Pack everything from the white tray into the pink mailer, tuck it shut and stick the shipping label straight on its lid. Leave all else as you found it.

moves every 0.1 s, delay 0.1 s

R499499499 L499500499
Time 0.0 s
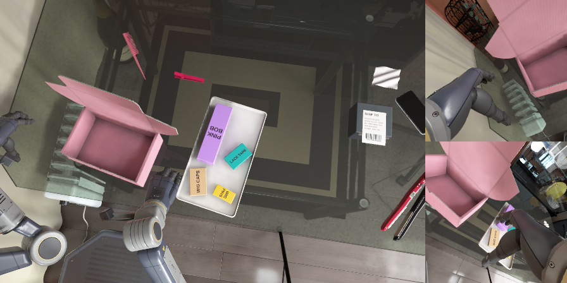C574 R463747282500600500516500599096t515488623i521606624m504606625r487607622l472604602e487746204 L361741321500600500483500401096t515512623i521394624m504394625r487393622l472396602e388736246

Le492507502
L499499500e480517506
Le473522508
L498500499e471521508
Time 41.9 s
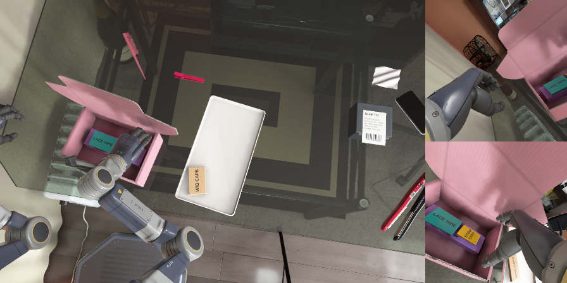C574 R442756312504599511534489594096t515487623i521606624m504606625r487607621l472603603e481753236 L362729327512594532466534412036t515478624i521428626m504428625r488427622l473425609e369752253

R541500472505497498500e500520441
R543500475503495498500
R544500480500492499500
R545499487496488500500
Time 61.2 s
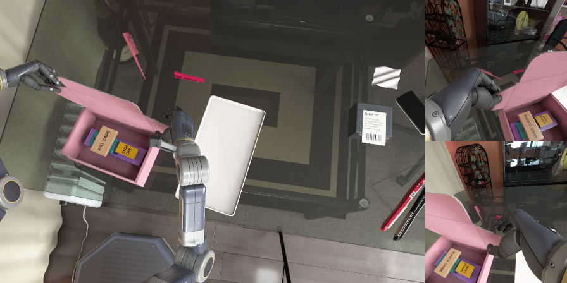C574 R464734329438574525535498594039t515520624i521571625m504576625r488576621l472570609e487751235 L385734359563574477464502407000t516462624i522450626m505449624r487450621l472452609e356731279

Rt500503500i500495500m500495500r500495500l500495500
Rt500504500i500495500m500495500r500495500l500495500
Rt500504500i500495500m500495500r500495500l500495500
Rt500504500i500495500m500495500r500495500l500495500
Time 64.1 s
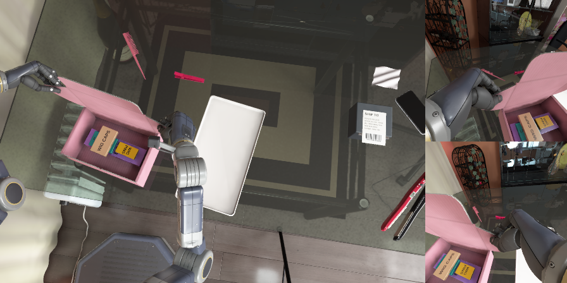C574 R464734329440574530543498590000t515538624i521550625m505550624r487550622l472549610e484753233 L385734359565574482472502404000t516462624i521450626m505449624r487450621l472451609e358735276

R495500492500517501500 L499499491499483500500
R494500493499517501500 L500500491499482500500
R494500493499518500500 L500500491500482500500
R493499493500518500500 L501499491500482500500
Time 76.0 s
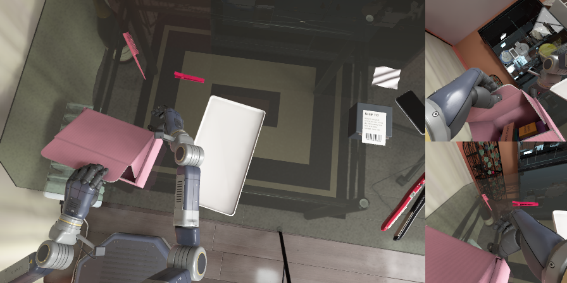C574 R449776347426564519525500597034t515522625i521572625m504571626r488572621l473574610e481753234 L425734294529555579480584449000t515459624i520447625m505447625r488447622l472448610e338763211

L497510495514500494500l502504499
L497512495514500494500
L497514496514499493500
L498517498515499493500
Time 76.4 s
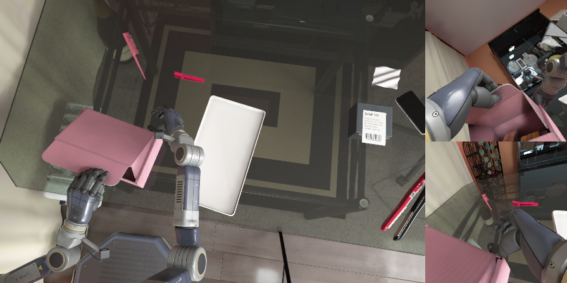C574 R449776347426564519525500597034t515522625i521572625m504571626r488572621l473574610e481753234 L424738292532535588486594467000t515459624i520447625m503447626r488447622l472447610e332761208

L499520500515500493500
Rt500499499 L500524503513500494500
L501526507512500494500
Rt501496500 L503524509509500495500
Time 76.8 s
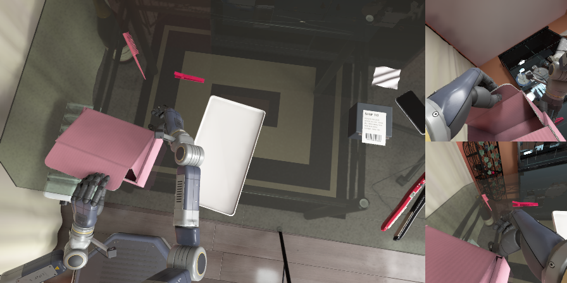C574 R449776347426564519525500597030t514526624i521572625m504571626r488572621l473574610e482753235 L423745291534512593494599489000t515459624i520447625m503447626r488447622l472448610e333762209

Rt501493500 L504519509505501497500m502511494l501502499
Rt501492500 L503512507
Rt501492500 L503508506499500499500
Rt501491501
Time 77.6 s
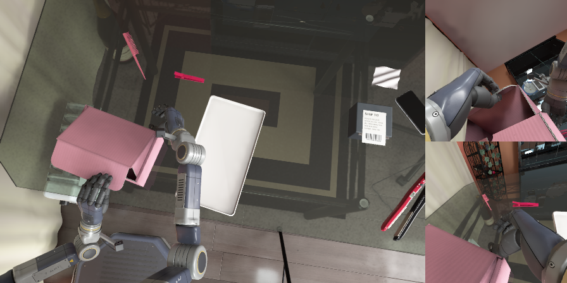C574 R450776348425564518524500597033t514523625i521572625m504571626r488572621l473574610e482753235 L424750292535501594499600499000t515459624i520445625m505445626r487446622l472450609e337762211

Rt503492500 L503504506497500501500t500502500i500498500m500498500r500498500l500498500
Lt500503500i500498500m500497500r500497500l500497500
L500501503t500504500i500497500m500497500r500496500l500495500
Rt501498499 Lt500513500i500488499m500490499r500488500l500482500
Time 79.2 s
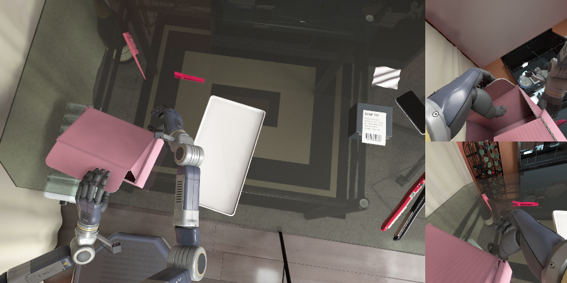C574 R449776347426564519525500597034t515522624i521572625m504571626r488572621l473574610e481753234 L424746292534518592494598484056t514488624i521418625m504418625r487417621l473415609e332761209

L497487489484501506500
L496495489484500506500
L495499489484500506500
L496499490484500506500
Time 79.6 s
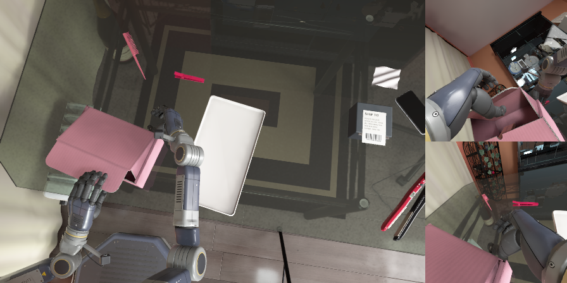C574 R449776347426564519525500597034t515522624i521572625m504571626r488572621l473574610e481753234 L422744287532543585485590460056t514488624i521418625m504418625r487417621l473415609e329760206

L497496492484500506500
L498493495484500506500
L499489498484499506500
L500486501483500506500
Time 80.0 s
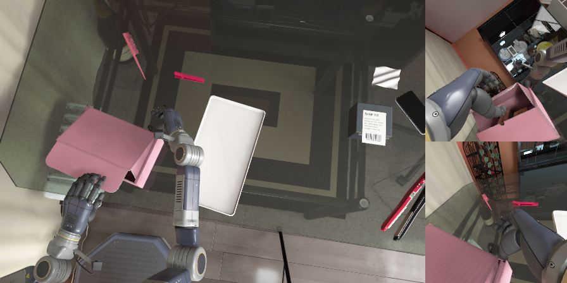C574 R449776347426564519525500597034t515522624i521572625m504571626r488572621l473574610e481753234 L421741285526565572478576439056t514488624i521418625m504418625r487417621l473415609e333761208

L501484503483500506500
L502484504484500506500
L503484506484501506500
L504485510484501507500
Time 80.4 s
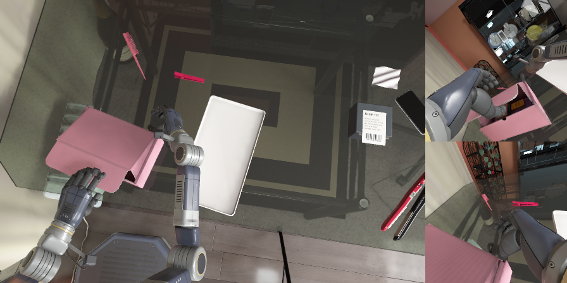C574 R449776347426564519525500597034t515522624i521572625m504571626r488572621l473574610e481753234 L422735286520583553472556422056t514488624i521418625m504418625r487417621l473415609e352764219

L505486513483500507500e558490536
L505487514484500506500e554484535
L505488512487500504500
L503491510490500503500
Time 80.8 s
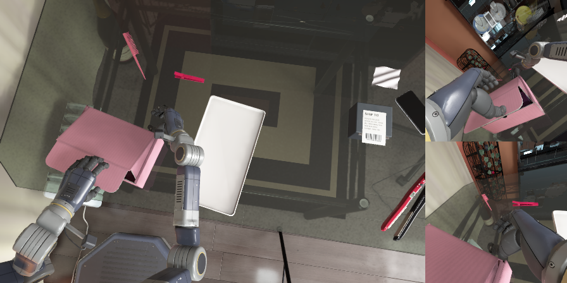C574 R449776347426564519525500597034t515522624i521572625m504571626r488572621l473574610e481754234 L424730292512594532467534412056t514488624i521418625m504418625r487417621l473415609e375758234

L501495505494500502500
hold
hold
hold
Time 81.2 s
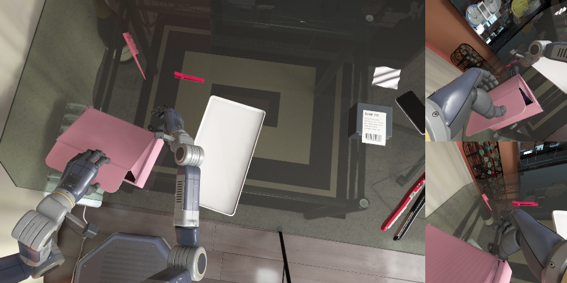C574 R449776347426564519525500597034t515522624i521572625m504571626r488572621l473574610e481754234 L424729293510596527466529410056t514488624i521418625m504418625r487417621l473415609e379755238

L497501495505500498500t501496500i500504500m500504500r500504500l500506500
L495502490510501496500t501488500i500512500m500512500r500512500l500513500
L493503487514501495500i500512500m500512500r500512500l500513500
L491503486516501494500t500489500i500510500m500510500r500511500l500506500
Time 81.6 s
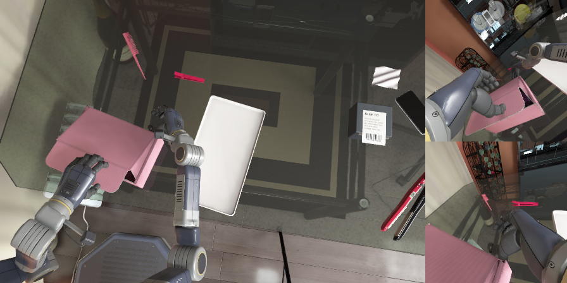C574 R449776347426564519525500597034t515522624i521572625m504571626r488572621l473574610e481754234 L423730290515591539467542415037t515479625i521428625m504427625r487427621l473426609e370760231

L492504485516501493500t500493498i500504499m500501499l500504500
L492505486516501493500t499500500i500503500m500502500r500502500
L493506487516501494500t500497499i500503500r500501500
L493506488516501494500t501486496i500508498m500505499
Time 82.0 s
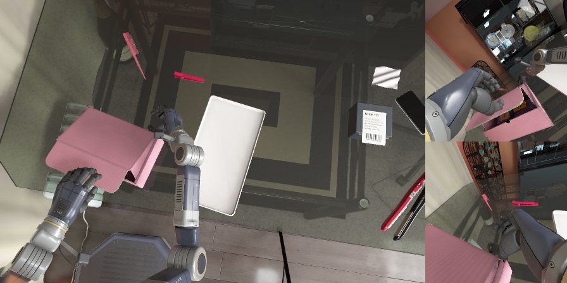C574 R449776347426564519525500597034t515522624i521572625m504571626r488572621l473574610e481754234 L420731285524577559471564429028t515475624i521433625m504431625r487432621l473430609e348764216

R499499499500501500500 L494508489516501494500t500497500i500501500m500501500
L496511491516501494500t501490498i500505499m500503499
R499499499500501500500 L497514493516501493500t499508503i500495502m500499501
R499499499500502500500 L497516494516500493500i500496501
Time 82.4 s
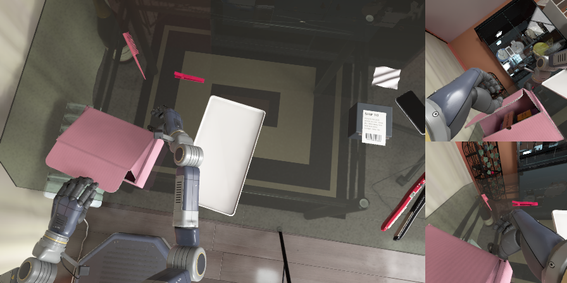C574 R449776347426564520526500597034t515522624i521572625m504571626r488572621l473574610e481754234 L418735282532558575478582447015t516466623i521437625m504434624r487432621l473430609e328760205

R498500498 L498517495516500493500
R498500498500502500500 L499516496516500493500
L499513497514500494500
R498499498 L499509497511500496500
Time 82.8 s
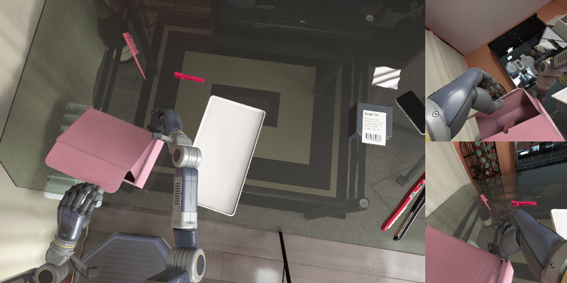C574 R448776347426564522529501596034t515522624i521572625m504571626r488572621l473574610e481754233 L418742281536536586486593467026t515473625i521432626m504433625r487432621l473430609e321757203

L499504498
R499499499501501499500 L500501499501500499500
hold
Rt500500501
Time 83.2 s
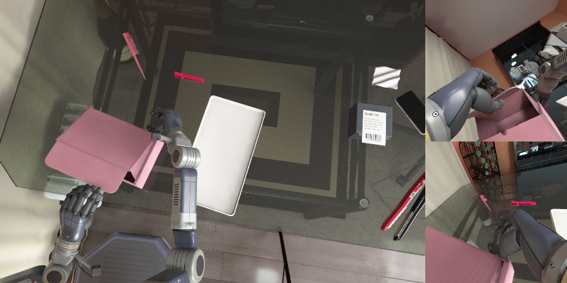C574 R448776347427564522529500596034t515522624i521572625m504571626r488572621l473574610e480755232 L418743281537531587487595471026t515473625i521432626m504433625r487432621l473430609e321757204

R499499499500500500500 L499499500t500494500i500505500m500504500r500504500l500504500
L501500505t500493500m500505500
L504501510i500506500m500505500r500505500l500505500
L506501513t500494500i500506500m500505500r500505500l500504500
Rt500500499 L506501513t500495500i500506500m500505500r500505500l500504500
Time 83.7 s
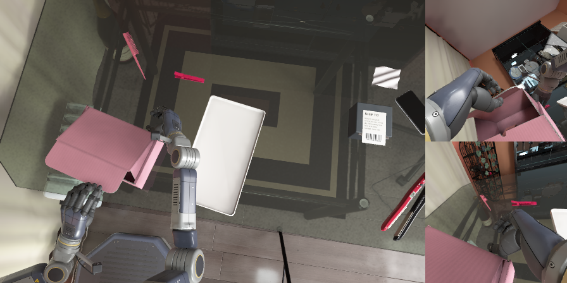C574 R448776347427564522529500596034t515522625i521572625m504571626r488572621l473574610e480755232 L419744284537532587488595471014t515467625i521438626m504438625r487437621l473435609e324758205

L504501512t500494500i500506500m500505500r500505500l500504500
L504501510t500494500i500506500m500505500r500505500l500504500
L502501506t500494500i500506500m500505500r500505500l500504500
Lt500498500i500503500m500505500r500505500l500504500
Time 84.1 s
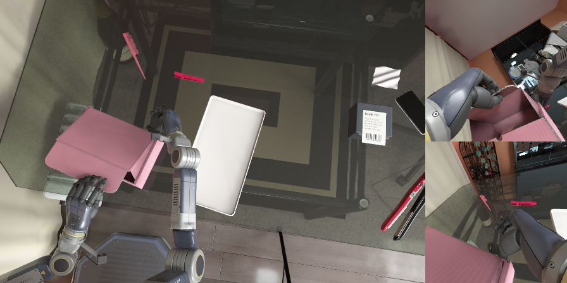C574 R448776347427564522529500596033t515523624i521572625m504571626r488572621l473574610e480755232 L422744289537532587488595471002t515461625i521445626m504444626r487443622l473440609e327759206

Lt501492497i500505498m500501499r500507500l500507500
Lt502479491i499512495m500504497l500508500
Lt504467483i499518491m501507495r501504498
Rt500499501 Lt505464481i499519491m501508496r502507497l500503500
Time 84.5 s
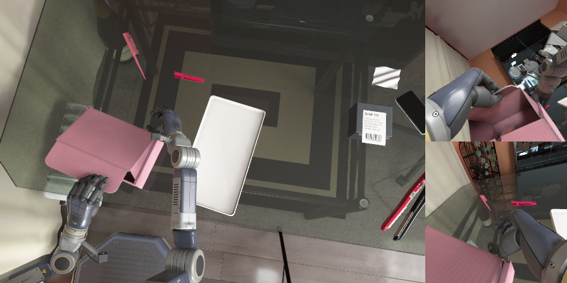C574 R448776347427564522529500596034t515523624i521572625m504571626r488572621l473574610e480755233 L422744289537532587487595471000t515460625i520447626m504446625r487447623l473448609e327759206

L500498499i500519491
L501493502498500500500r501506497l500502499
Rt500501500 L502487506495500501500
R500500499 L504483508494500502500t504465481
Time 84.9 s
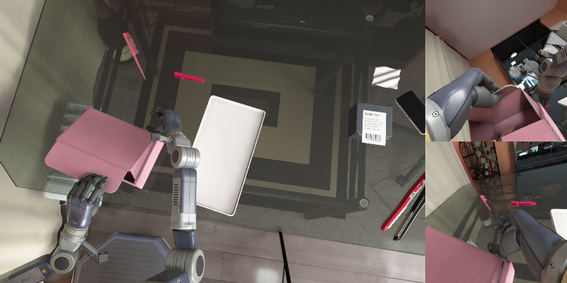C574 R448776347427564522529500596035t515522625i521572625m504571626r488572621l473574610e480755232 L422743290536534587487594469000t515459625i521447625m505447624r488447622l473449609e329760206

L504481509493500502500
Rt500500499 L504480510493500502500
L504480511493500502500
L504482512493500502500
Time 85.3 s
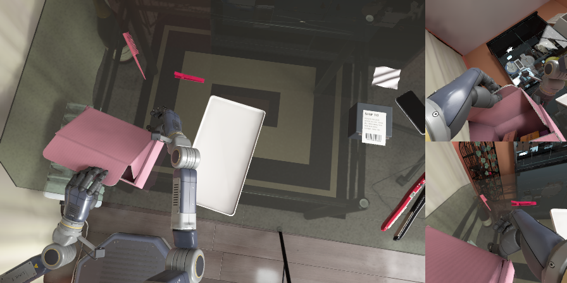C574 R448776347427564522529500596033t515523624i521572625m504571626r488572621l473574610e480755232 L424735295535544583483590460000t516459625i522447625m505447624r487447622l473449609e336762208

L505483511493500502500
Rt500498500 L504485510494500502500
L503488508495500502500l501502499
L502493504497500501500
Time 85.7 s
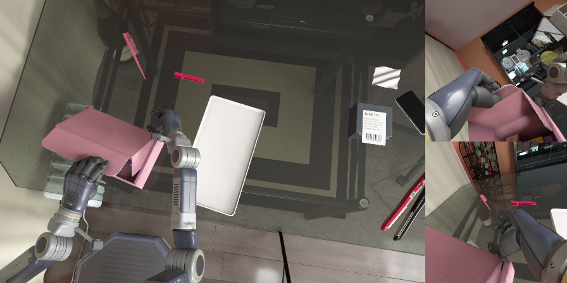C574 R448776347427564522529500596034t515523624i521572625m504571626r488572621l473574610e480755232 L426728300533553578478585452000t516459625i522447625m505447624r487447622l473449609e345764214

hold
L499499499
Rt500499501
hold
L498503498504500497500
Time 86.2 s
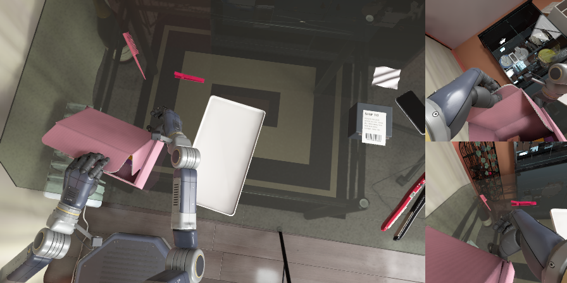C574 R448776347427564522529500596035t515521624i521572625m504571626r488572621l473574610e480755232 L426727300533555577477584450000t516459625i522447626m505447625r487447622l473449609e346764214

Rt500501500 L497506496509500495500
L496510495512500494500
L497513495514500493500m500506497
R500499498500501500500 L498515497514500493500
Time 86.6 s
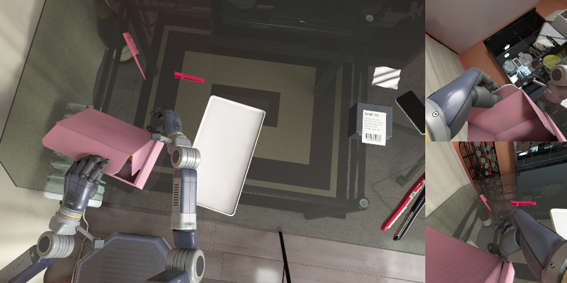C574 R448776347427564522529500596035t515522625i521572625m504571626r488572621l473574610e480755232 L426730299536541584483591463000t516459624i522447626m505446625r487447622l473449609e339763209

R501499497 L499516499514500493500
L500518502515500493500
R500500498 L501520505515500493500
L503522508514500493500
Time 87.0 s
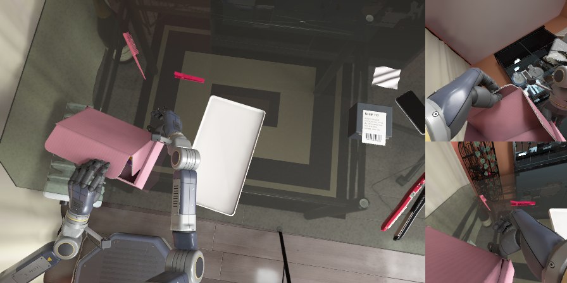C574 R448776346427564523530500595032t515524625i521572625m504571626r488572621l473574610e480755232 L425735298539517590492599485000t516459624i522447626m505446625r487447622l473449609e337762209

R499501498500501500500 L504523510513501493500
Rt500496500 L504521511511501495500t503467482r501507497l501500500
Rt500495499 L505519510507500497500t504466482m500509496r501505498l499500500
Rt500494499 L504514509
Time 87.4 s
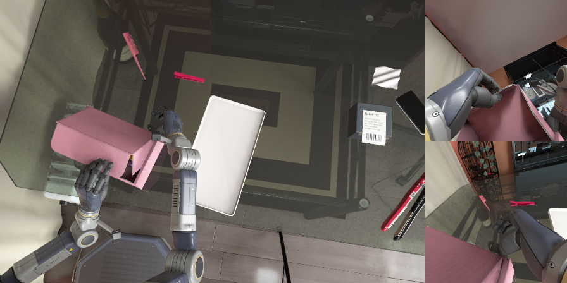C574 R449776346427564523531500595030t515526625i521572625m504571626r488572621l473574610e480755232 L426740300540492591502600507000t516458624i522445626m505444625r487446622l474449609e344764212

Rt500492500 L504510507497501501500
Rt500490500 L503509506
Rt500489501
Rt500489500 Lt503474488i498517493m500508497r501504498
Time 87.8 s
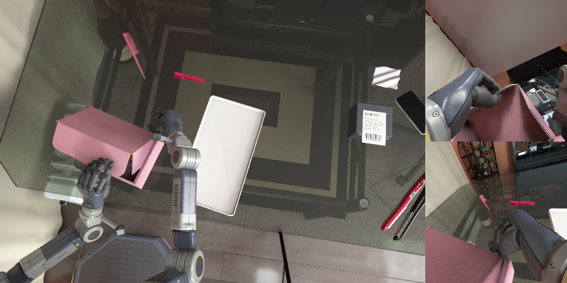C574 R449776347427564523530501595030t515526624i521572625m504571626r488572621l473574610e480755232 L426741301540489591504599511000t516458624i522444626m504443625r487445622l473449609e345764213

R499500496 Lt501491497i499506498m500503499r500501499
Rt500490500 Lt500501500i500499500m500499500r500499500l500499500
Lt500502500i501499500m500499500r500498500l500498500
Lt500502499i500499499m500499499r500498500l500496500
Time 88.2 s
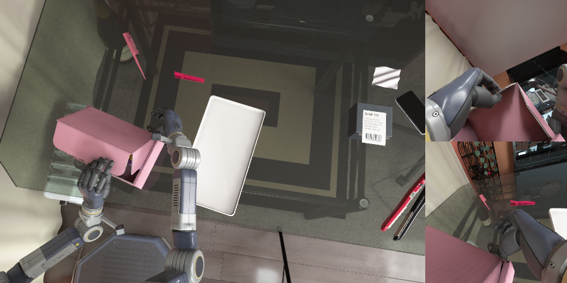C574 R449776346427564523530501595035t515521624i521572625m504571626r488572621l473574610e480755232 L427742302540490591503600509006t515461625i521440627m504440626r487442622l473449609e345764213

Lt500502499i500499499m500498499r500497500l500495500
Rt500496500 Lt500512499i500491498m500490499r500492499l499484500
Rt500498500 Lt500523499i499483498m501484499r500480498l500479501
Lt500525500i499476497m501477499r500479498l499477501
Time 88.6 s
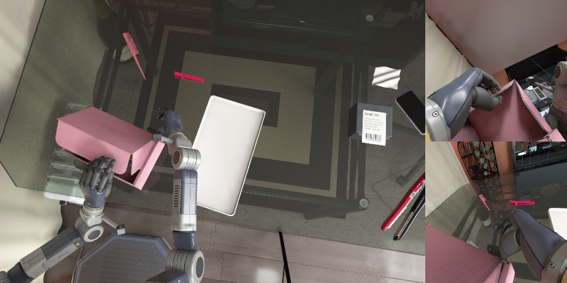C574 R449776346427564523530500595039t514518624i521572625m504571626r488572621l473574610e480755231 L427743302541493591502600507021t515469624i522433626m504433625r487436622l472437609e345764213

Rt501500500 Lt500516501i499479497m500478499r501483499l500485500
Rt501501500 Li499486497m500482498r501484498l501491499
Rt501502500 Li500501501m499496500r501490499l501495499
Rt501502500 L499499499499500500500i500507503m500507502r500497500
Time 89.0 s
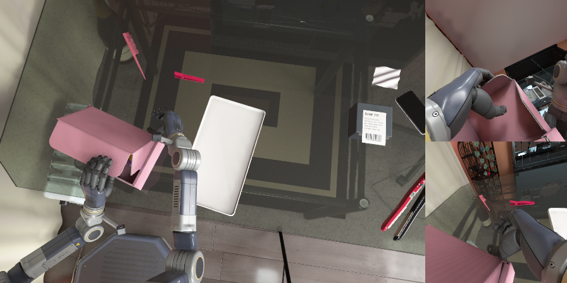C574 R449776346427564523531500595038t515518624i521572625m504571626r488572621l473574610e480755231 L428743303541493591502600506066t515489625i520409622m505407623r488411620l472416609e345764213

Rt501502501 L498493496495500502500i501508503m500511502r500506502l500499500
Rt501502501 L496487494490500504500i501506501m500508501r499508502
Rt500502500 L495482492486500506500i500505500r499506501
L494480490483500507500i500504500m500503500l500501500
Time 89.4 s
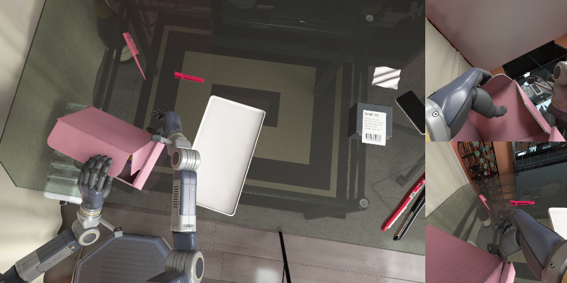C574 R449776346427564523531500595035t516521625i521572625m504571626r488572621l473574610e480756231 L427740301540505591498600495058t515489625i521417626m504416625r488415621l473414609e339763210

L494482488483500507500i500501500m500501500
L494485487483500507500
L494489487483500507500i500499500
L494492487483500508500
